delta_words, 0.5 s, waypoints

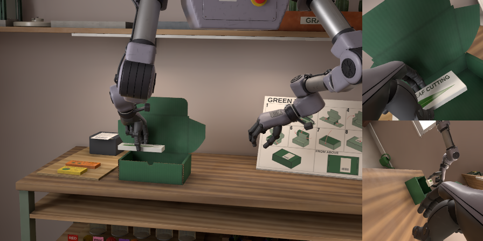R 280 361 1591, -29 89 36, -96 -24 -16, 26, tips 15 26 124, 22 67 125, 5 67 125, -11 40 66, -27 38 60. L -135 384 1625, 10 100 -2, -21 0 -98, 40, tips 15 -20 124, 23 -75 125, 5 -75 125, -12 -43 55, -28 -40 51. Base. Camera 495, 0 18 98, 100 -2 0

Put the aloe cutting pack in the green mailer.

R left 1 tipaway 0 open 1t500500500i500500500m500500500r500500501l500500500 L right 44 down 70 near 6 ccw 1 close 15t501485497i499508498m500508498r500500500l500500500 B500500500
